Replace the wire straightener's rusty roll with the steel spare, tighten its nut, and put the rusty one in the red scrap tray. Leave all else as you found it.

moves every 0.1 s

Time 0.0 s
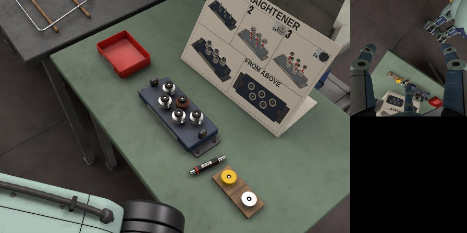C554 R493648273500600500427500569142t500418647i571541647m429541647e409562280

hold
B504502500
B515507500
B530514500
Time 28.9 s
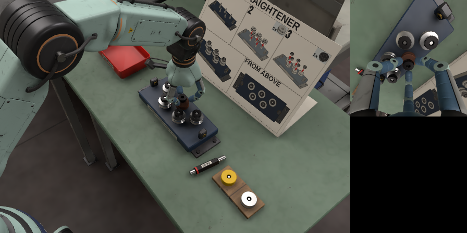C554 R503697407500600500566500575031t500477646i521512647m479512647e447592354

R500500500500555500500
R500500500500556500500
R500500500500555500500
R500500500500555500500
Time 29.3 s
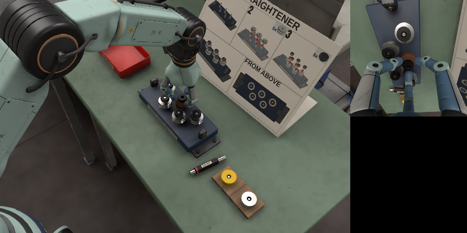C554 R503697407500600500600500492031t500477646i521512647m479512647e448593354

R500500500500556500500
R500500500500556499500
R500500500500556499500t500505500i496497500m504497500
R500500500500555500500
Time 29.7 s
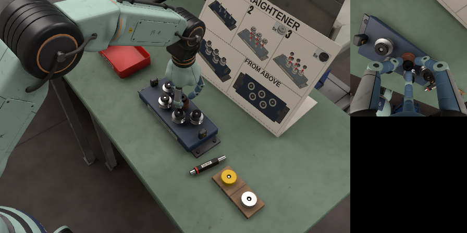C554 R503697407500600500560500420027t500479647i519511647m481511647e447592354

R500500500500552500500t500505500i496498500m504497500
R500500500500532500500t500505500i495498500m504497500
R500500500500508500500t500502499i497499499m503498499
R500500500500479500500t500506497i493496496m508494496
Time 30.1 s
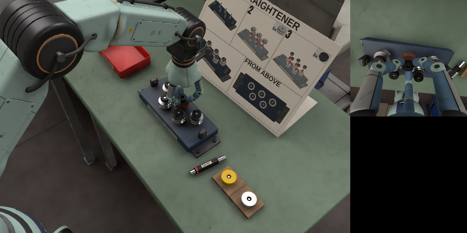C554 R503697407500600500531500405022t500481647i516509647m483510647e447592354

R500500500500456500500t500509495i489494494m512492493
R500500500500447500500t500508496i492494495m511494494
R500499500500445500500t500509496i492493495m512494494
R500499500500444500500t500510496i491492495m513494494
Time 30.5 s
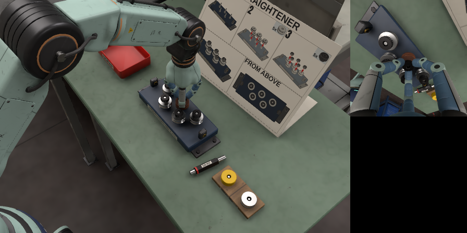C554 R503697407500600500584500446020t500482646i514509646m484509646e447592354

R500499500501445500500t500510495i490492494m513493493
R500499500501445500500
R500499500500445500500
R500499500500444500500
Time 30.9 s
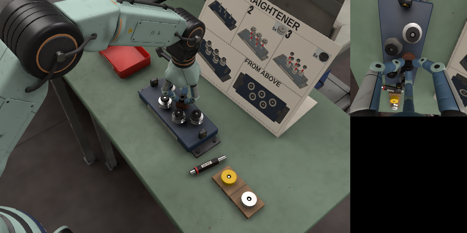C554 R503697407500600500593500536020t500482646i514509646m484509646e447592353

R501499500500445500500
R501499500500446500500
R501499500500445500500
R501499500500445500500
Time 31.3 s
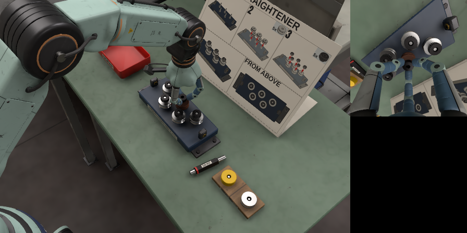C554 R503697407500600500537500593019t500482646i515508646m485509646e447592354

R501499499500445499500
R501499500500444499500
R501499500500445500500
R501499500500445500500
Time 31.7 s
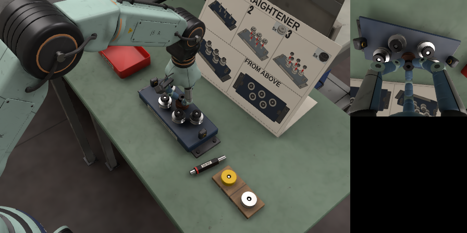C554 R503697407500600500457500590020t500482646i515509646m485510646e447592354

R501499500500445500500
R501499500500445500500
R501499500500445500500i489492494m511492494
R501499500500445499500
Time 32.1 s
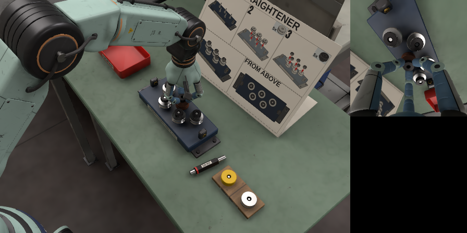C554 R502697407500600500404500529020t500482646i515509646m485510646e447592354

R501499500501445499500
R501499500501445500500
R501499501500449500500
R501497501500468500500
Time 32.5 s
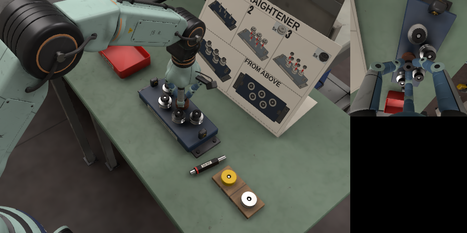C554 R503696407500600500411500455020t500482646i515509646m485510646e447592354

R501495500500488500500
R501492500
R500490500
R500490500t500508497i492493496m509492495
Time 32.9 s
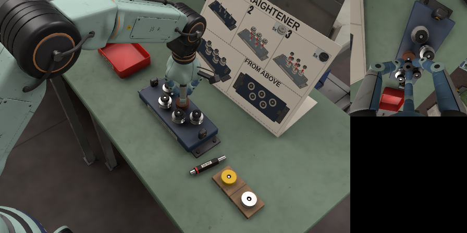C554 R503693407500600500413500451019t500482646i515509646m485510646e447591353

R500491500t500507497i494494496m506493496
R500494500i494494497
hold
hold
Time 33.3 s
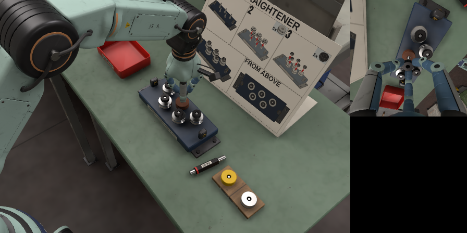C554 R503691407500600500413500451020t500481646i515508646m485509646e446590352

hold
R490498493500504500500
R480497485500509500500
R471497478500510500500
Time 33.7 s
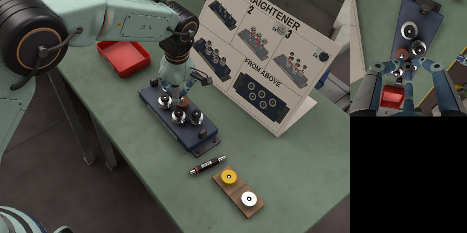C554 R499690404500600500410500457020t500481646i515508646m485509646e443586350

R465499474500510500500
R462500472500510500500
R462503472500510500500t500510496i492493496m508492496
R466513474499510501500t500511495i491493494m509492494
